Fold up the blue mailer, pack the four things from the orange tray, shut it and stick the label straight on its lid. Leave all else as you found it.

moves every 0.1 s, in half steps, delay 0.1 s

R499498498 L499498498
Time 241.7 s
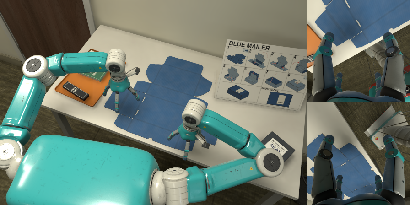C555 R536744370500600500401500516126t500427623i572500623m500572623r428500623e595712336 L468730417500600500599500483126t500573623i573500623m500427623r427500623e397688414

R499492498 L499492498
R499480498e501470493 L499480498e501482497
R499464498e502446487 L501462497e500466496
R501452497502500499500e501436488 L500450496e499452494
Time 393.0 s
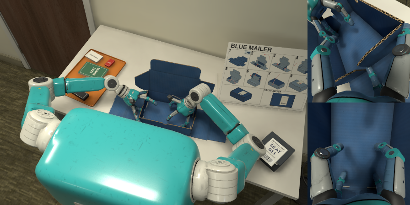C555 R528769418461592508577528557098t500450623i550500623m500562622r447500623e592730356 L494768428577559477473498404126t500593611i564500623m500405609r466500623e388719416

R498496496i488500500m500484502r511500500 L503518497500500500500
R498478496i488500500m500484501r512500500 L503520497
R503456501t500502500i488500500m500487501r512500500
R503440501501498502500t500503500i488500500m500488500r512500500 L501520497
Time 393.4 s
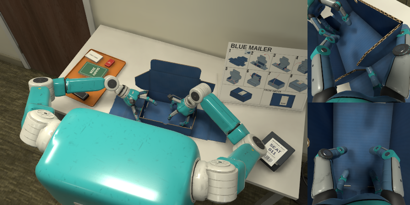C555 R528765417460591508577529557073t500458623i536500623m500545623r459500623e593729356 L495768428577560477473498404126t500591612i564500623m500405609r467500623e388719416

R503430501502496504500t500511500i494500500m500488500r512500500
R506420499502496505500t500511501i494500500m500488500r510500500
R512418497502494505500t500512500m500489500r505500500
R516418497503490507500t500505500m500495500r504500500
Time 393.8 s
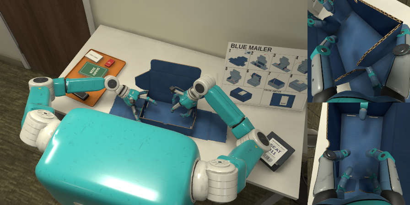C555 R530746417457590508573530561046t500471623i527500623m500530623r471500623e596723359 L495768428577560477473498404126t500591612i564500623m500405609r467500623e388719416

R528434494508486508500m500498500r501500500
R545460489512482508500t500504499i493500498m500494498r508500498
R559484485516480506500t500501500i500500499m500497500r501500500
R563496485518478505500t500504499i495500498m500494498r506500498
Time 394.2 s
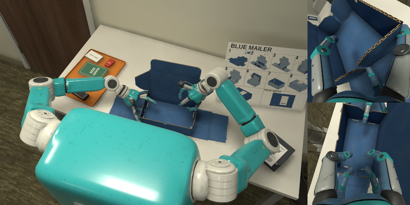C555 R538739415452587510565528571039t500474623i524500622m500526622r476500622e603719354 L495768428577560477473498404126t500591612i564500623m500405609r467500623e388719416

R563500485518478507500t500499501i503500501m500500501r498500501
R563502485520478506500
R565504484519478505500m500502501
R563504485518478505500
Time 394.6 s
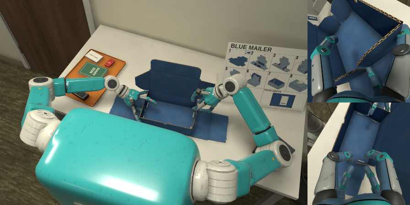C555 R554739411445582514549518586040t500473624i526500623m500526623r474500623e610720342 L495768428577560477473498404126t500591612i564500623m500405609r467500623e388719416

R563506485518478507500r499500500
R565506484520478506500
R567510484518478505500
R567518484518478505500
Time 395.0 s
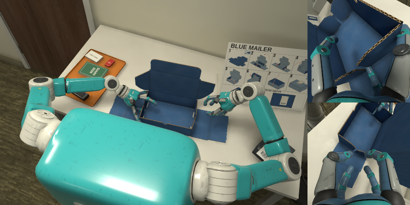C555 R566741408439578516535508593040t500473624i526500623m500526623r474500623e614720332 L495768428577560477473498404126t500591612i564500623m500405609r467500623e388719416

R565532484515482504500
R561544484512486503500
R554556485507490501500
R551566486
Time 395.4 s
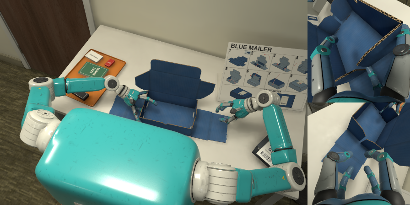C555 R580752405435574516524500597040t500473624i526500623m500526623r473500623e615723325 L495768428577560477473498404126t500591612i564500623m500405609r467500623e388719416

R545570489500498500500
R542572490
R531556491
R515526495
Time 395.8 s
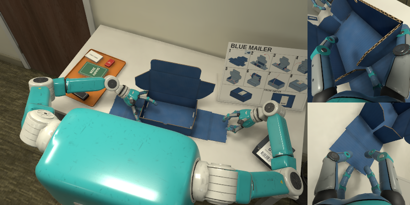C555 R587764403435574516524500597040t500473624i526500623m500526623r473500623e613726323 L495768428577560477473498404126t500591612i564500623m500405609r467500623e388719416

hold
hold
hold
hold
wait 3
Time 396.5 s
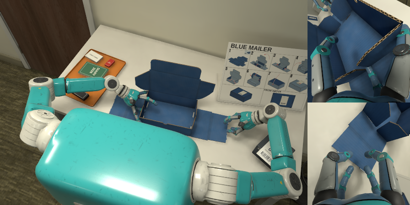C555 R588765403435574516524500597040t500473624i526500623m500526623r473500623e613726323 L495768428577560477473498404126t500591612i564500623m500405609r467500623e388719416

R504512505501500497500
R508524508
R505526507499498498500
R502520504
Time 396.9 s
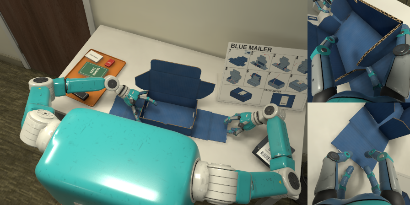C555 R589770404436575516523500597040t500473624i526500623m500526623r473500623e612727324 L495768428577560477473498404126t500591612i564500623m500405609r467500623e388719416

R501510502
hold
hold
R500504500
R500506500
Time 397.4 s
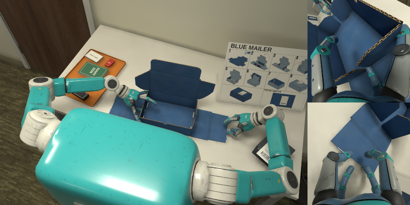C555 R589770404436575516523500597040t500473624i526500623m500526623r474500623e612728324 L495768428577560477473498404126t500591612i564500623m500405609r467500623e388719416

R500506500r498500501
Rr496500501
hold
R498504501r495500501
Rr494500501
R493500503
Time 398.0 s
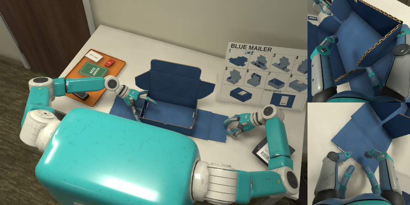C555 R589771404437576516523499597040t500473624i526500623m500526623r476500622e612728324 L495768428577560477473498404126t500591612i564500623m500405609r467500623e388719416

R486498504r493500502
R485500505
R486500504r495500502
R485502505
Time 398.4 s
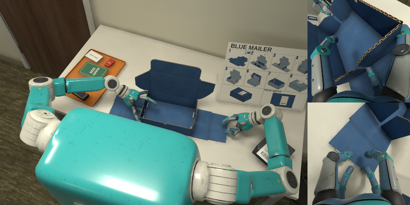C555 R587770405436576516523500597040t500473624i526500623m500526623r473500623e611728325 L495768428577560477473498404126t500591612i564500623m500405609r467500623e388719416

R485502505
hold
hold
hold
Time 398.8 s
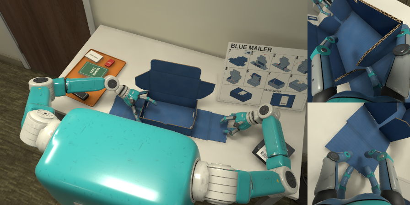C555 R585770405436576516523499597040t500473624i526500623m500526623r473500623e611728325 L495768428577560477473498404126t500591612i564500623m500405609r467500623e388719416

R492502501
R490502502r496500501
hold
R492504501
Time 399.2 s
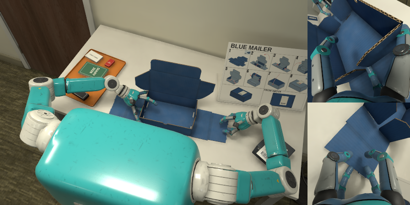C555 R585770405437576516524499597040t500473624i526500623m500526623r471500623e611728325 L495768428577560477473498404126t500591612i564500623m500405609r467500623e388719416

hold
Rr499500501
hold
R490506502
R488504503r500500501
R488500503
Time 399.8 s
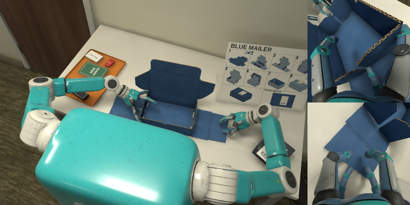C555 R584770406437576516524499597040t500473624i526500623m500526623r471500623e611728325 L495768428577560477473498404126t500591612i564500623m500405609r467500623e388719416

R488494503r501500501
R488492503r503500500
R490492502
R492492501r508500499
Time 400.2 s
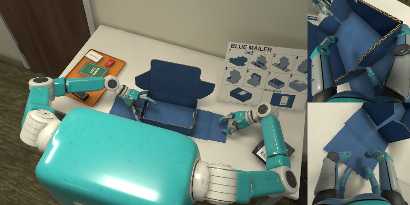C555 R583769406437576516524500597040t500473624i526500623m500526623r466500625e611728325 L495768428577560477473498404126t500591612i564500623m500405609r467500623e388719416

R493492503r511500498
R493490503r512500498
R492490501r514500497
R490490502r515500497
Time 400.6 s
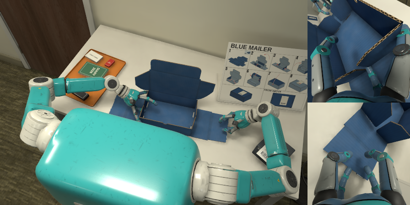C555 R583767406437576516524500597040t500473624i526500623m500526623r466500625e611728325 L495768428577560477473498404126t500591612i564500623m500405609r467500623e388719416

R490490502r516500496
R488488503r517500496
R488488503r518500495
R486488504r518500495
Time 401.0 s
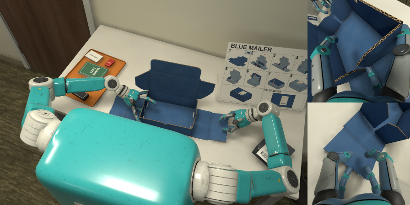C555 R583765406437576516524500597040t500473624i526500623m500526623r470500623e612727325 L495768428577560477473498404126t500591612i564500623m500405609r467500623e388719416

R485486505r517500495
R481484506r516500496
R478484505
R476486506r511500498
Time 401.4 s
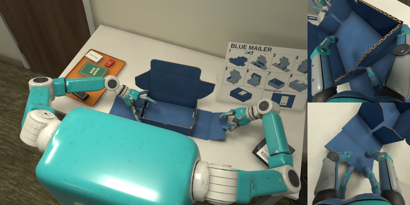C555 R582761406437576516524500597040t500473624i526500623m500526623r478500621e612726325 L495768428577560477473498404126t500591612i564500623m500405609r467500623e388719416

R475486507r508500499
R475488507r503500501
R476490506r498500503
R479490507r493500504
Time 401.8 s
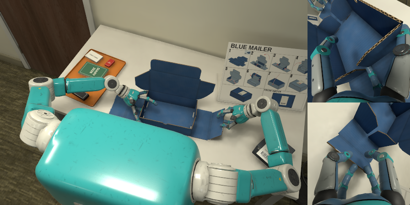C555 R578758407437576516523500597040t500473624i526500623m500526623r486500619e612726326 L495768428577560477473498404126t500591612i564500623m500405609r467500623e388719416

R479490507r490500505
R478490505r490500504
R478488505r492500502
R479488507r494500501
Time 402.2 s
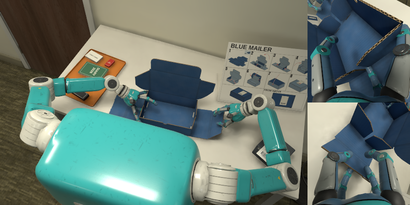C555 R574756408436575515523500597040t500473624i526500623m500526623r474500624e612726328 L495768428577560477473498404126t500591612i564500623m500405609r467500623e388719416

R479490507
R485492505
Rr502500499
Rr503500499
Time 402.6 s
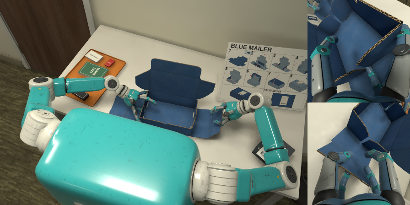C555 R571755408436576515523500597040t500473624i526500623m500526623r469500624e611726329 L495768428577560477473498404126t500591612i564500623m500405609r467500623e388719416

Rr504500499
Rr505500499
R503508501r506500499
R508516499
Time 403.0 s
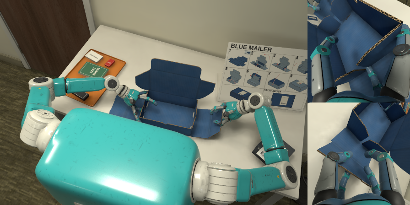C555 R572755408436575515523500597040t500473624i526500623m500526623r471500624e611726329 L495768428577560477473498404126t500591612i564500623m500405609r467500623e388719416

R510522498r506500499
R508528499r505500499
R503532501
R495524502499500498500r503500499
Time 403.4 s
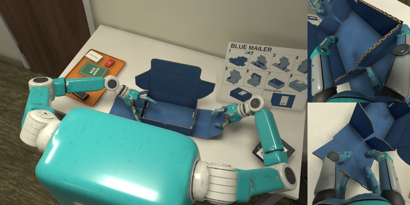C555 R573762408436575515523500597040t500473624i526500623m500526623r474500623e610728328 L495768428577560477473498404126t500591612i564500623m500405609r467500623e388719416

R483488505499500494500
R471454508496500486500
R464444512494500476500
R460450513493500470500
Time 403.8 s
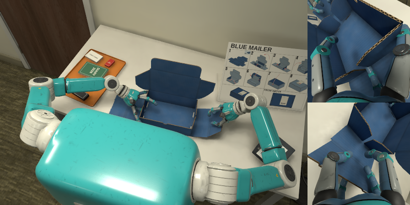C555 R567754410447584513523500597040t500473624i526500623m500526623r474500623e611725332 L495768428577560477473498404126t500591612i564500623m500404609r467500623e388719416

R459460511492500466500
R459470511490500467500
R460478513490500467500
R459480511492500466500
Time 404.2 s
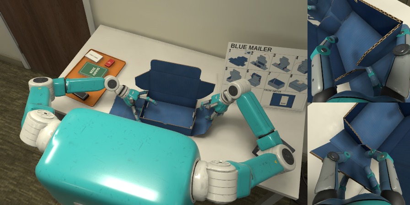C555 R560749411466594508523500597040t500473624i526500623m500526623r474500623e609719345 L495768428577560477473498404126t500591612i564500623m500405609r467500623e388719416

R457482512491500465500r502500499
R459486511493500468500e473466567
R475490509496500480500e484472542
hold
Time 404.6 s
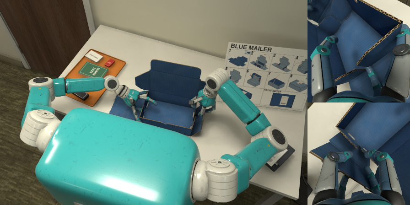C555 R552747413488599503523499597040t500473624i526500623m500526623r473500623e604713357 L495768428577560477473498404126t500591612i564500623m500405609r467500623e388719416

hold
hold
hold
hold
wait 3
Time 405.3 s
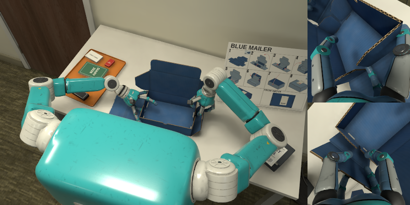C555 R553747413488599503523499597040t500473624i526500623m500526623r473500623e604712357 L495768428577560477473498404126t500591612i564500623m500405609r467500623e388719416

R504496500501500502500r502500500
R525480493504500514500e528486470
R549462487506500528500e548482444
R565452484509500535500
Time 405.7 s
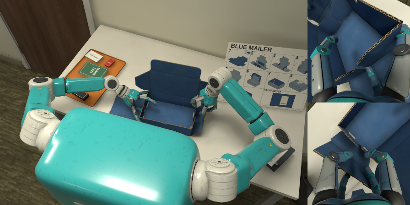C555 R559741411474596506523500597040t500473624i526500623m500526623r474500623e609710351 L495768428577560477473498404126t500591612i564500623m500405609r467500623e388719416

R567456484510502537500
R564466487505506535500
R559482489499512533500r499500500
R550496493496518530500
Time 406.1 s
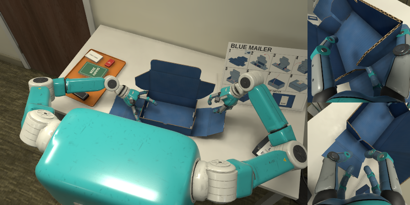C555 R571735409454588511528503596040t500473624i526500623m500526623r475500623e617710337 L495768428577560477473498404126t500591612i564500623m500405609r467500623e388719416

R543508494492522527500
R538514496490522526500
R536516497488522527500
R535518495487524525500
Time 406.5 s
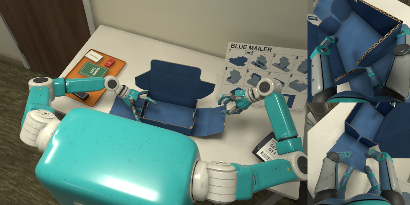C555 R579738408438578513541517590040t500473624i526500623m500526623r474500623e618713331 L495768428577560477473498404126t500591612i564500623m500405609r467500623e388719416

R534520494486524524500
R532524493484524522500
R527528492481524521500
R524534490480524520500
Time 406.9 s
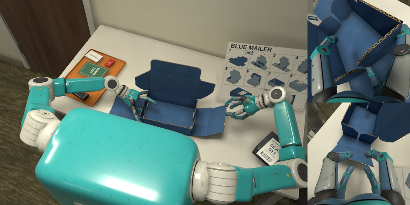C555 R585743407428568517552536578040t500473624i526500623m500526623r474500623e617717326 L495768428577560477473498404126t500591612i564500623m500405609r467500623e388719416

R523536488479522518500
R523536488478522519500
R520534487479522516500
R512520493487514510500
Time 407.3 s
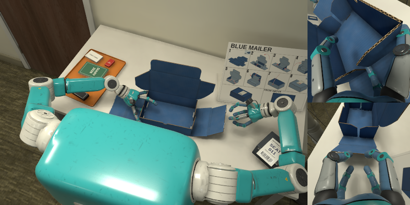C555 R590751404423560519558555560040t500473624i526500623m500526623r474500623e616720323 L495768428577560477473498404126t500591612i564500623m500405609r467500623e388719416

R505506498
hold
hold
R491538500500500500500
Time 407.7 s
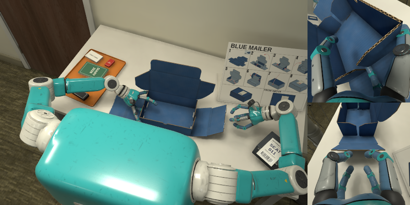C555 R590752404422560519558556559040t500473624i526500623m500526623r474500623e616720323 L495768428577560477473498404126t500591612i564500623m500405609r467500623e388719416

R484576498501500502500
R484584498501500506500
R486570502501500508500
R465542509502500510500
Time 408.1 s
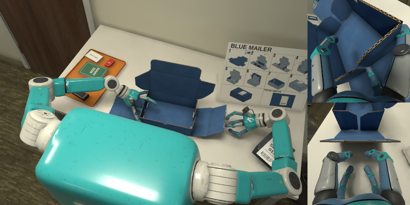C555 R587767404420556520556558559040t500473624i526500623m500526623r474500623e611728324 L495768428577560477473498404126t500591612i564500623m500405609r467500623e388719416

R439516516503500512500
R426502520503500512500
R424496520503500512500
R436484519501500508500
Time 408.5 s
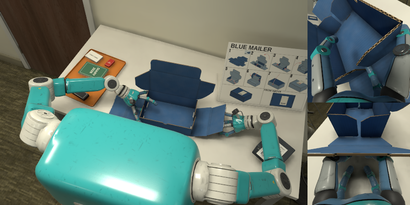C555 R570768408415548521550562561040t500473624i526500623m500526623r474500623e606734325 L495768428577560477473498404126t500591612i564500623m500405609r467500623e388719416

R448470516502500504500
R459458511501500502500
R463456510
R462458512499500498500
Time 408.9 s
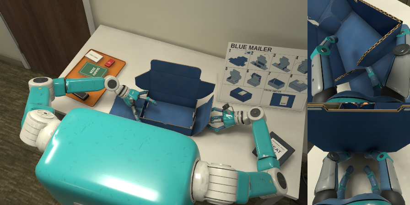C555 R561760410414547521549562561039t500474623i526500623m500526623r474500623e606734326 L495768428577560477473498404126t500591612i564500623m500405609r467500623e388719416

R458464514499500494500t500499500e507488512
R452470515496500486500
R452478515495500478500
R462484512493502470500
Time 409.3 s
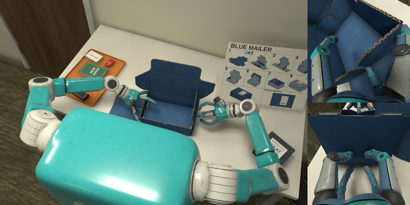C555 R553755412420556520555558560038t500474623i525500623m500526623r474500623e607731330 L495768428577560477473498404126t500591612i564500623m500405609r467500623e388719416

R471490508492502466500t500498500
R475498509488500464500i503500501
R481502511488500462500t500496501
R487504510489500461500t500496501i505500502
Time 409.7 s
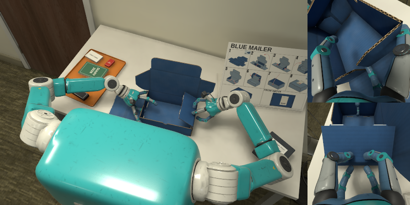C555 R549754414437576516569545556039t500474622i522500621m500526623r474500623e609724339 L495768428577560477473498404126t500591612i564500623m500405609r467500623e388719416

R491506508491500465500t500497501i507500502
R494506507492500477500t500498501i508500503
Ri509500503
Ri508500503
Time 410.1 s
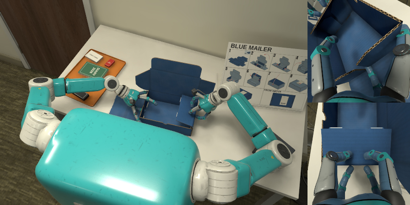C555 R548754415451586513576535554041t500472623i524500622m500526623r474500623e608720345 L495768428577560477473498404126t500591612i564500623m500405609r467500623e388719416

Ri509500503
R501506502498500496500t500501500
R498508505495500485500
R495508509491498474500t500502500i508500503
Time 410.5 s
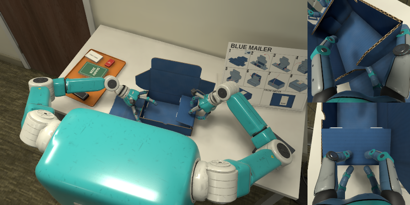C555 R548754415458590511579530554041t500472623i528500623m500526623r474500623e608719347 L495768428577560477473498404126t500591612i564500623m500405609r467500623e388719416

R496510511489500465500
R497510512488500464500i505500502
R499512513488500464500
R500514515489500465500i501500501
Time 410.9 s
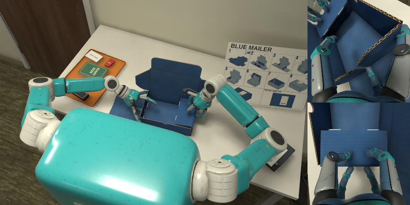C555 R547756417479598506584515553040t500473623i531500624m500527623r473500623e603714357 L495768428577560477473498404126t500591612i564500623m500405609r467500623e388719416

R503524516490500467500i500500501
R504534518492500471500i498500500
R505542515494502481500t500502499
R506544508496500491500i497500499
